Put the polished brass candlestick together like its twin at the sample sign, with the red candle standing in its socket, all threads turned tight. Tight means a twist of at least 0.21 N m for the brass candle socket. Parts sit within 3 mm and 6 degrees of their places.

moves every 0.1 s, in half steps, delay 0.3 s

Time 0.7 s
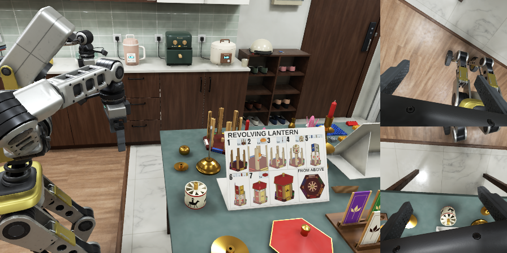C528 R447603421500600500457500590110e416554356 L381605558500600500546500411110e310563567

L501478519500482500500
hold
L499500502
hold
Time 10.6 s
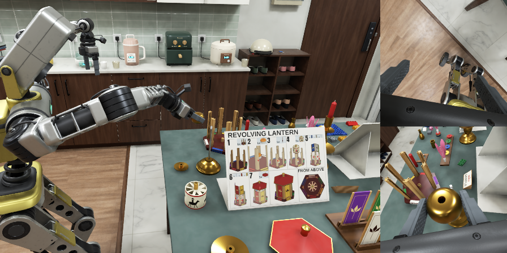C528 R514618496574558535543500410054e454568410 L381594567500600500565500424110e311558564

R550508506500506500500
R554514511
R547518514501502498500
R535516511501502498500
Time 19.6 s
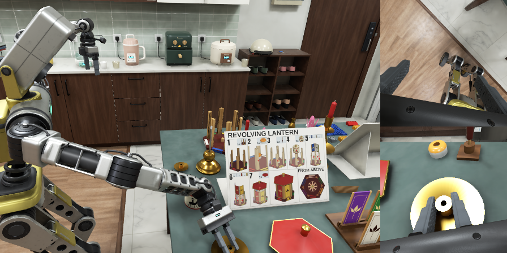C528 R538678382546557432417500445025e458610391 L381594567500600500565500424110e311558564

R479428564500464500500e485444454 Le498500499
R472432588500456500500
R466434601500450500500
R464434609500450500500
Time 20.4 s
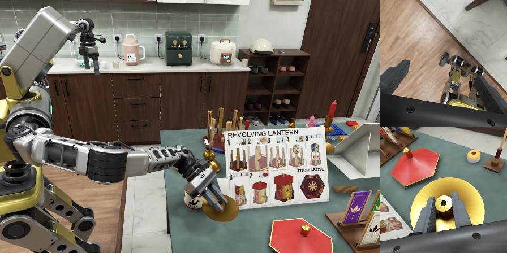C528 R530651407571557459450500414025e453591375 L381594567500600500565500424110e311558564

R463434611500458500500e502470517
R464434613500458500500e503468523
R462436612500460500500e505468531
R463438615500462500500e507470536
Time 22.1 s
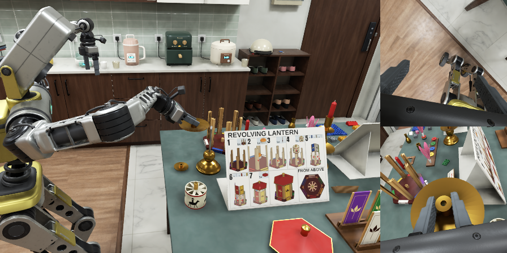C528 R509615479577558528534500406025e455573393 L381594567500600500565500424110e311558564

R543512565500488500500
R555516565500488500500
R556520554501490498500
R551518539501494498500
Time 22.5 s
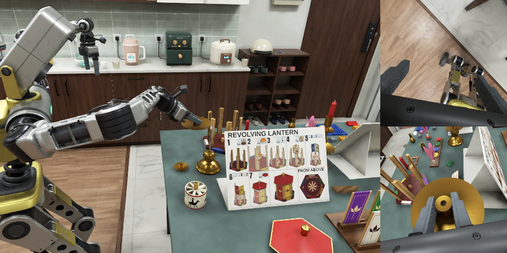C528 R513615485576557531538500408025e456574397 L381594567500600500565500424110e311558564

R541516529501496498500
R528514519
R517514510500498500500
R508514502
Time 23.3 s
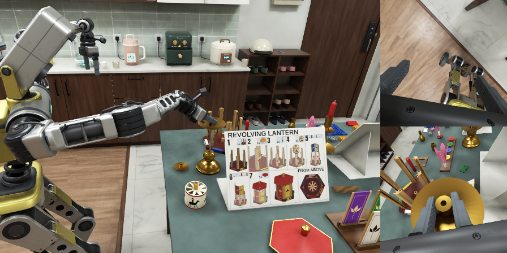C528 R529623499573557538546500411025e459582413 L381594567500600500565500424110e311558564

R500500500
hold
hold
R500512500
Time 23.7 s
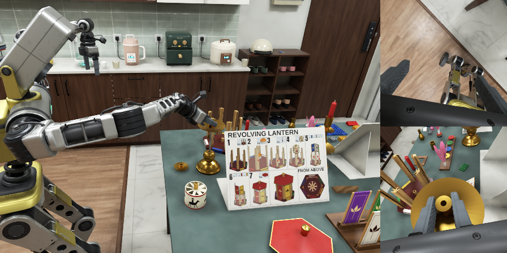C528 R529625499573557538546500411025e459583413 L381594567500600500565500424110e311558564

R500530500
R500558500
R500578500
R500594500
R498592499
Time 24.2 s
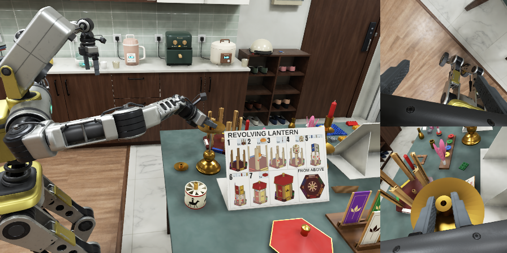C528 R529629499573557538546500411025e459584414 L381594567500600500565500424110e311558564

R497578501
R498560499
R500536500
R500516500
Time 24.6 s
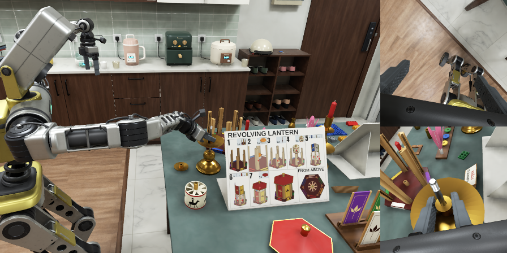C528 R529647499573557538546500411025e460594415 L381594567500600500565500424110e311558564

R500502500
hold
hold
R498500499500500500521
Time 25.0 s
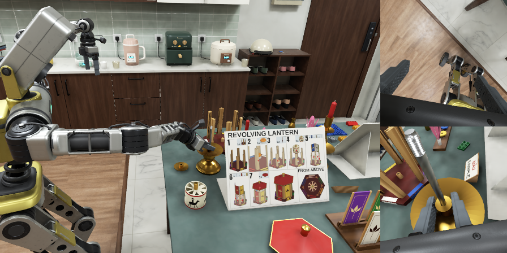C528 R529656499573557538546500411025e460600417 L381594567500600500565500424110e311558564

hold
hold
hold
hold
hold
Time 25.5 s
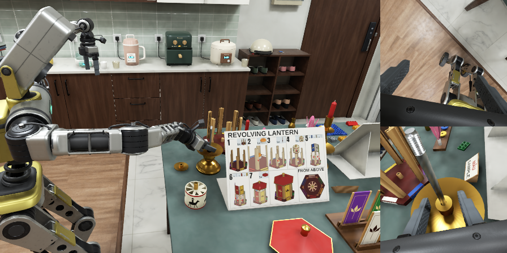C528 R529656499573557538546500411046e460600417 L381594567500600500565500424110e311558564

R495496497
R486490492e504486486
R470476485500496500500e502470469
R450462478500492500500e502464445
R430452473499480502500e500460426
R418444473499468502500e493454413
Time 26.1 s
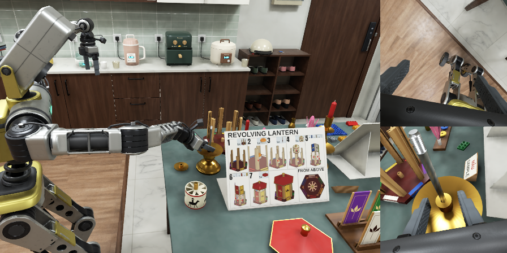C528 R527655498573557538546500411046e460599415 L381594567500600500565500424110e311558564

R411446478500458500500e487458411
R415452487500454500500e483460423
R435464492499462502500
R460476497499474502500
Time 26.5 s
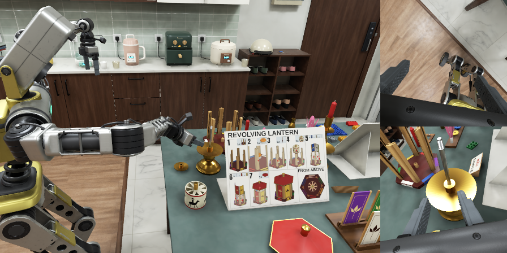C528 R511644492565557550561500421046e460590401 L381594567500600500565500424110e311558564

R481488501502486501500
hold
hold
R499500502
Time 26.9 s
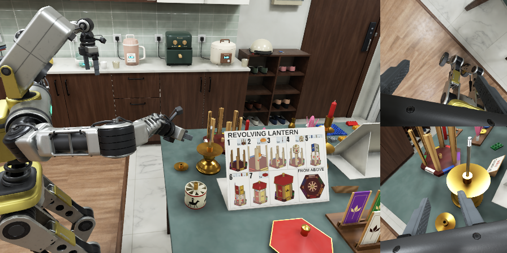C528 R499637491551557564578500438046e457583389 L380594567500600500565500424110e311558564

hold
B502500504
B504500510
B508500518
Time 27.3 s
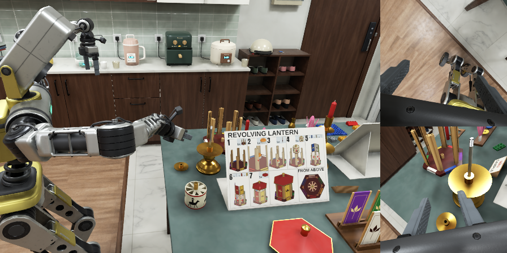C528 R499637491550557565579500438046e457583388 L381594567500600500565500424110e311558564

B511500525
B514500533
R499502502 L500500500 B517501539
R499500502 B520501546
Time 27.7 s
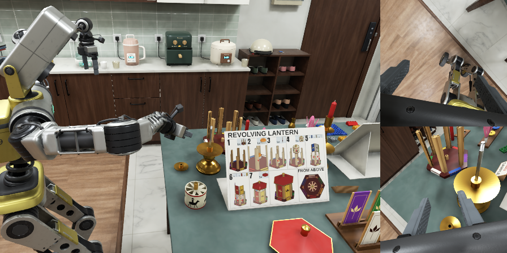C528 R499637497548557567581500441046e460583392 L378594569500600500567500426110e309558563

L499502502 B522501552
R501500503 B524501558
L498500499 B527502563
B529502568
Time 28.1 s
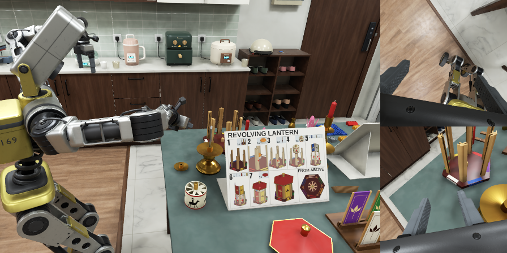C528 R499637519539557572588500452046e472583408 L370594575500600500576500435110e303558561

B531502572
B532502576
B534502579
L499500502 B535503581
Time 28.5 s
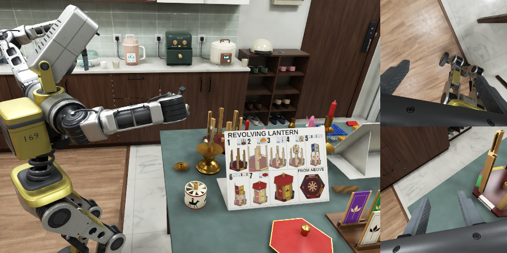C528 R494637553525557578595500470046e488583438 L356594583500600500587500451110e293558556

B536503583
B536503584
L498500499 B536503585
B536503585
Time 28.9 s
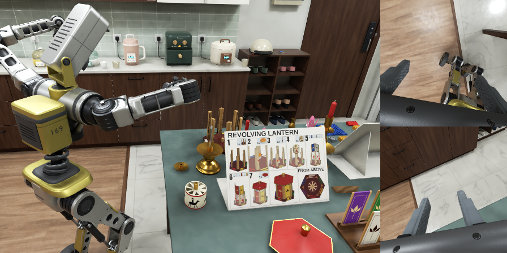C528 R478637592505557582600500493046e500583478 L337594588500600500596500473110e283558547

B536503584
B535503582
B534502580
B533502578
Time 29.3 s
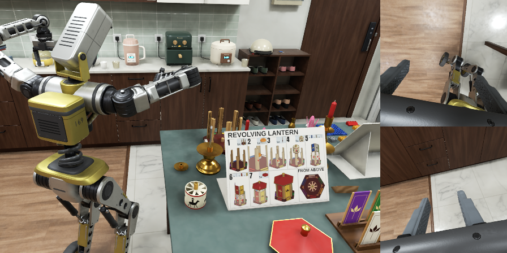C528 R452637628485557581598500519046e502583523 L316594589501600500600499498110e274558535

B532502574
B530502570
B528502566
L500500500 B525502561
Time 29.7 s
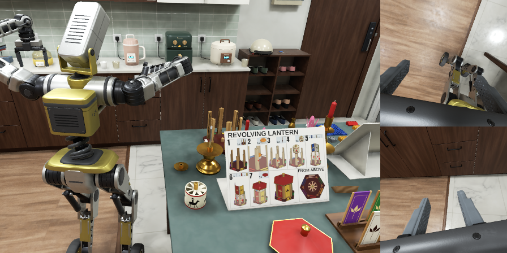C528 R420637655466557575591500541046e493583565 L298594584500600500598499522110e269558522

B523501555
B521501549
B519501542
L502500501 B515500536
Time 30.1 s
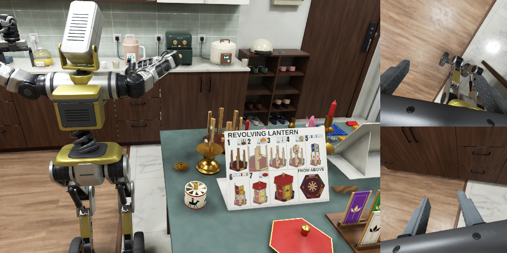C528 R390637670452557567581500558046e478583598 L283594578501600500592499540110e267558511

B512500529
R504498498 B509500522
R503500499 B506500514
R502500501 L499500502 B503500507
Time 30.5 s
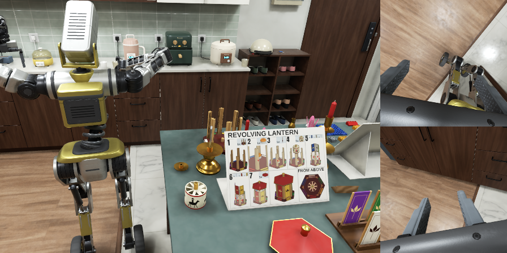C528 R369637677445557560574500568046e465583617 L275594572501600500586499551110e267558504

B502500500
B505500493
B511500487
L501500503 B516500481
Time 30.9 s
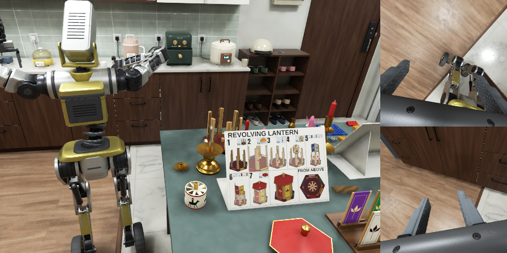C528 R364637678442557558571500570046e460583623 L273594571500600500584500554110e267558501

B521499476
R503500499 B526499470
B531499464
B535499458
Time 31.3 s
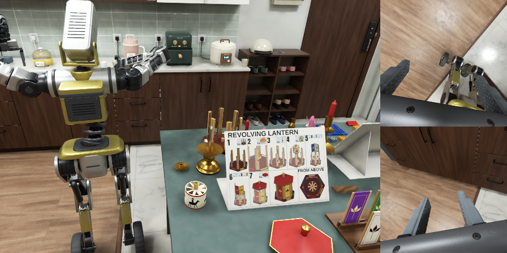C528 R369637684445557561574500567046e462583624 L273594580500600500586500550110e265558509

B539499453
R502502501 L502500501 B544498449
B548497444
B551497439
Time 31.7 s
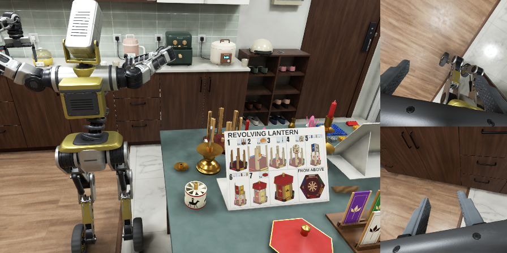C528 R383637698452557567581500558046e469583628 L277594606500600500591500540110e261558534

B554497435
L502500501 B558496431
R502500501 B561496428
B564496424
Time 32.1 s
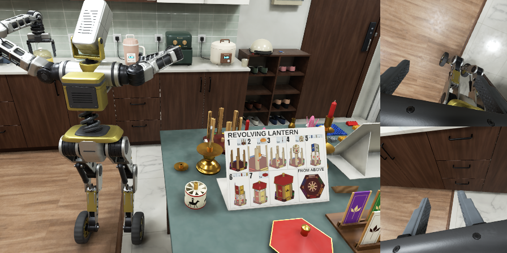C528 R408637715464557574590500543046e480583632 L287594643500600500597500524110e259557574

B566495422
B568495419
B569495417
B570494416
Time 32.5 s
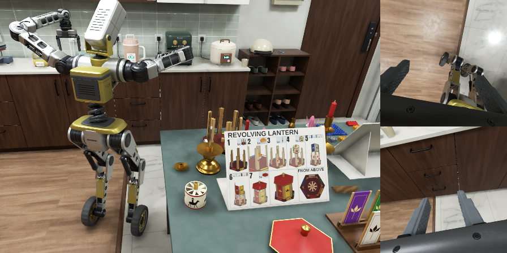C528 R444637731481557580597500523046e495583634 L310594688500600500600500502110e267557625

B572494415
B573494414
L502500501 B573494413
B572494414
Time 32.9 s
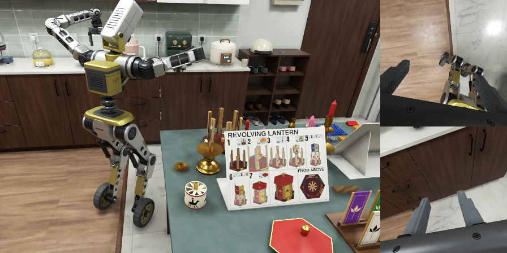C528 R487637740502557582600500498046e512583632 L346594730500600500597500477110e289557679

B572495414
B571495415
B570495416
B569494419
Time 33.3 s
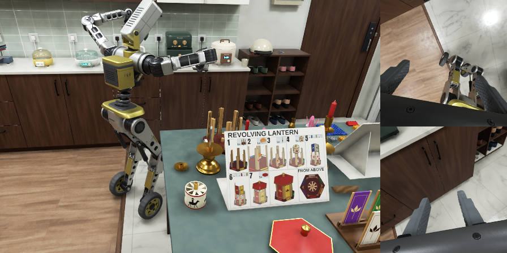C528 R533637737523557579596500472046e529583627 L395594764500600500588500453110e326557729

B567495421
B564495423
B562496426
B559496429
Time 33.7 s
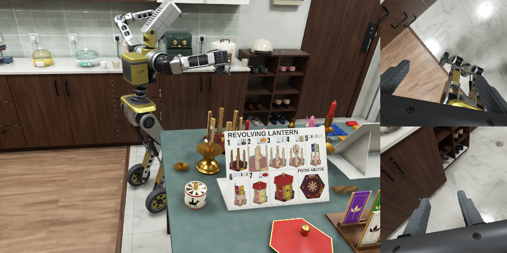C528 R574637723542557571586500449046e544583617 L447594784500600500574500433110e372557767

R500500500 B556497433
B553497437
B550497441
B546498446
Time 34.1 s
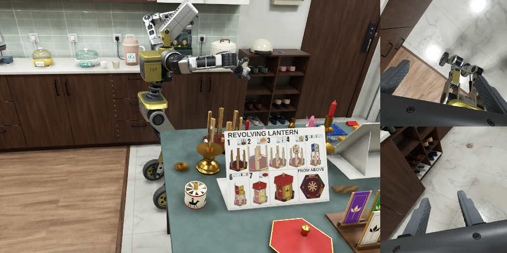C528 R607637702556557560573500432046e554583605 L497594789500600500557500418110e421557790

R500500500 L498500499 B541498451
B537499456
B533499461
B528499467
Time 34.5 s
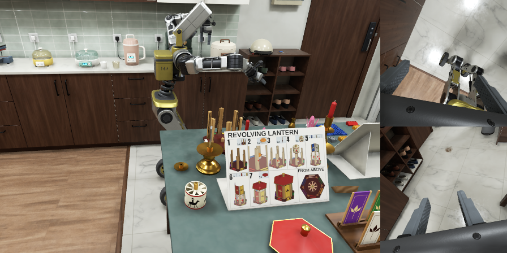C528 R629637681565557549560500420046e561583595 L535594786500600500542500409110e463557800

R499500502 L497500501 B523499473
B518500478
R499498502 B513500484
L499500502 B508500490
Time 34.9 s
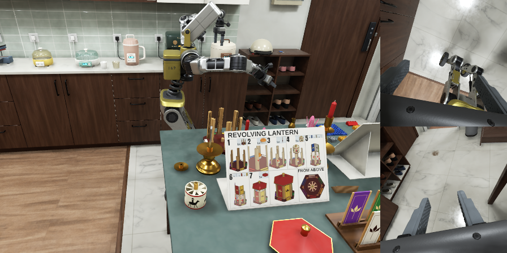C528 R642637666571557542551500414046e564583587 L560594781500600500532500405110e491557803

R499498502
L497498501 B503500495
B506500488
B510500479
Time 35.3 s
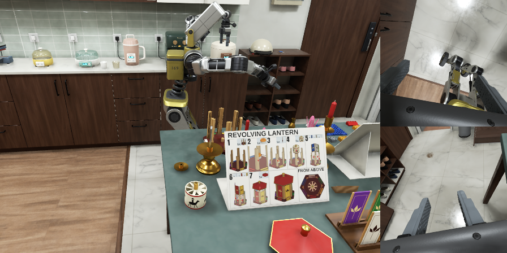C528 R646637660572557539547500412046e565583584 L568594778500600500528500404110e503558803

R502502497499500502500 B515500470
L503500499 B519499461
B523499454
R501502498 B526499447
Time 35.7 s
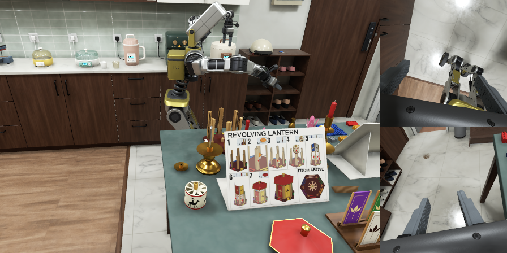C528 R647637654574557535543500410046e564583582 L575594775500600500524500403110e509558803

L501500498 B529498440
B532498434
B535498429
R501502498 B536498425
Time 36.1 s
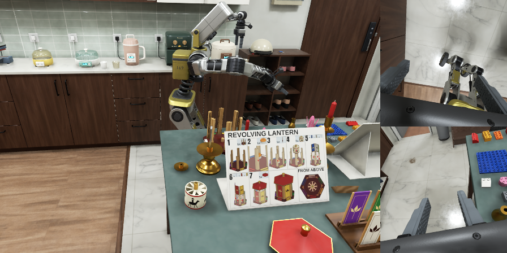C528 R651637632578558524530500405046e559582573 L598594762500600500510500400110e534557799

B538497421
R499500497 B539497419
B540497417
B540497417
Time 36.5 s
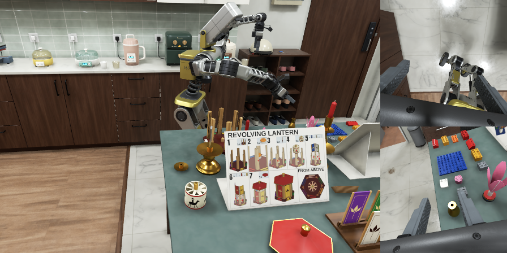C528 R651637598581558507508500400046e549583561 L627594737500600500488500401110e572557787

B540497417
B539497419
B538497421
B537497424
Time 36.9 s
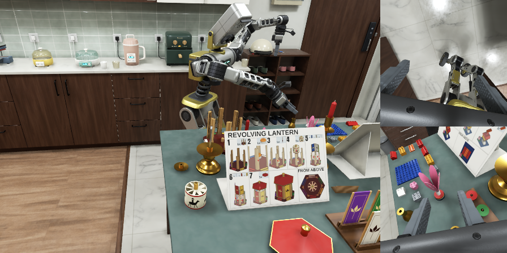C528 R642637560581558487484500401046e534583550 L653594701500600500464500407110e612557764

B535497428
B532498434
B529499440
B526499446
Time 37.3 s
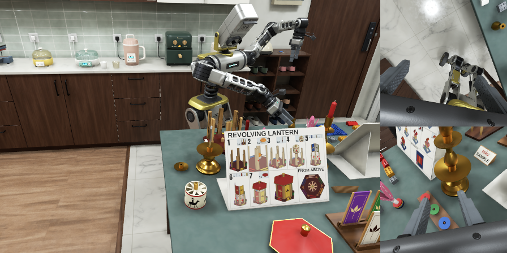C528 R625637528575558468461500408046e517582543 L668594662500600500443500418110e644557732

B523499453
R502500501 B519499461
L499500502 B515499469
B511500477
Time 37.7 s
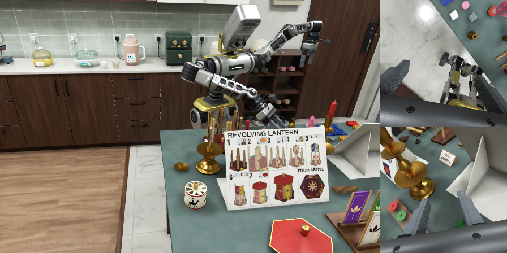C528 R608637506569558456446500416046e503582540 L674594631500600500430500429110e663557703

B506500486
R502500501 L501500503
hold
hold
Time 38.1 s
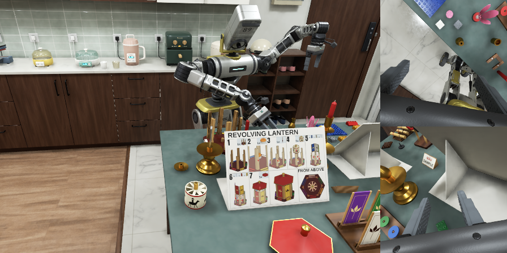C528 R598637497564558450439500421046e496582540 L674594616500600500424500435110e670557686

R500500500
L500500500
hold
hold
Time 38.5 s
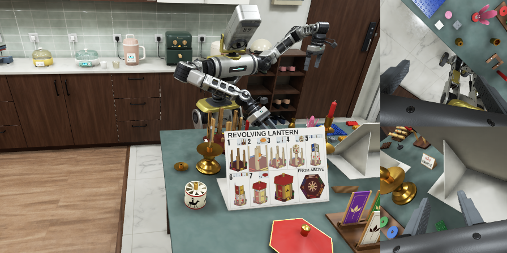C528 R598637497564558450438500421046e496583540 L674594616500600500423500436110e671558685

R501500503
R510498515500496500500
R521496535500490500500
R540496565500482500500
R554498590500476500500
R563506606500472500500
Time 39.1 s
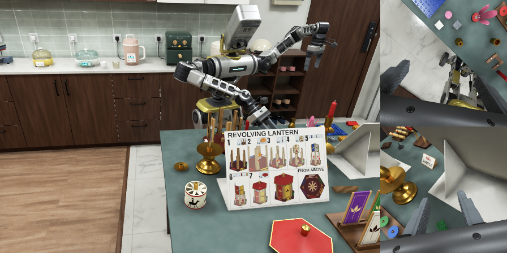C528 R598637498565558450439500421046e496582540 L674594616500600500423500436110e671558685

R564512612500472500500
R564518612502472501500
R566518613502472501500
R565518615500472500500
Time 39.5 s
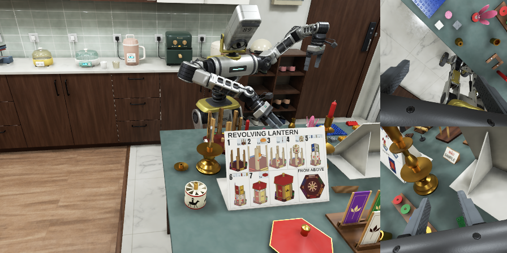C528 R609637516572558461453500412046e501582539 L674594616500600500423500436110e671558685

R563518614500472500500
R562518613500474500500
R563516614500474500500
R563516614500472500500
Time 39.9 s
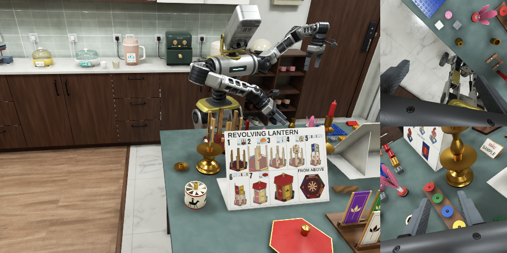C528 R623641540578558477472500404046e514585537 L674594616500600500423500436110e671558685

R562516613500472500500
R561516614500472500500
R558516615500470500500
R556516610500470500500
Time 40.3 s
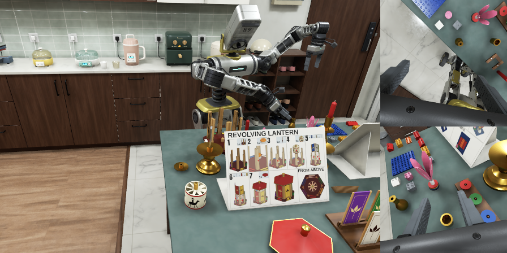C528 R637644565581559493491500400046e532588538 L674594616500600500423500436110e671558685

R552518602502472501500
R539516576502478501500
R523510548500486500500
R510504522
